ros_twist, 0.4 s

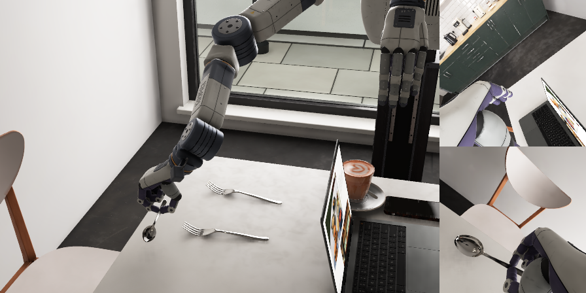R 644 -510 46, 0 -1 -100, 0 -100 1, 0, tips 18 35 106, 19 51 107, 7 43 68, -10 41 61, -22 40 55. L 624 -46 394, 0 0 -100, -100 0 0, 96, tips 15 12 123, 21 -106 124, 4 -106 125, -13 -107 122, -28 -104 102. Camera 1664 -33 843, -83 -27 -49, -29 96 -3

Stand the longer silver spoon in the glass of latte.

right_twist: {linear: {x: 0.001, y: 0.000, z: 0.020}, angular: {x: 0.00, y: 0.00, z: 0.00}}
right_gripper: {position: 0.000}
right_thumb: {thumb_x: 0.000, thumb_y: 0.000, thumb_z: 0.000}
right_index: {index_x: 0.000, index_y: 0.000, index_z: 0.000}
right_middle: {middle_x: 0.000, middle_y: 0.000, middle_z: 0.000}
right_ring: {ring_x: 0.000, ring_y: 0.000, ring_z: 0.000}
right_little: {little_x: -0.001, little_y: 0.000, little_z: 0.002}
left_twist: {linear: {x: 0.000, y: 0.000, z: 0.000}, angular: {x: 0.00, y: 0.00, z: 0.00}}
left_gripper: {position: 0.096}
left_thumb: {thumb_x: 0.000, thumb_y: 0.000, thumb_z: 0.000}
left_index: {index_x: 0.000, index_y: 0.000, index_z: 0.000}
left_middle: {middle_x: 0.000, middle_y: 0.000, middle_z: 0.000}
left_ring: {ring_x: 0.000, ring_y: 0.000, ring_z: 0.000}
left_little: {little_x: 0.000, little_y: 0.000, little_z: 0.000}
